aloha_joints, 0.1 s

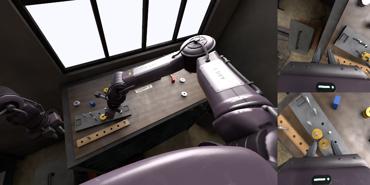R joints 91 19 -115 98 -46 -8 -73, 472 35 68, 17 30 -94, 86 -50 0, 48. L joints 101 62 -116 112 -73 -1 -18, 422 289 106, 0 -1 -100, 41 -91 0, 23. Torso joints 836. Base. Camera 128 -22 660, 58 -20 -79, -32 -95 0
[1.755, 1.087, -2.022, 1.955, -1.268, -0.024, -0.307, 0.21, 1.593, 0.327, -2.002, 1.706, -0.809, -0.146, -1.279, 0.44, 0.836, 0.000, 0.000, 0.000]

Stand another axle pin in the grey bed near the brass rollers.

[1.756, 1.086, -2.022, 1.956, -1.269, -0.024, -0.306, 0.21, 1.638, 0.364, -1.974, 1.752, -0.853, -0.121, -1.254, 0.48, 0.836, 0.000, 0.000, 0.000]
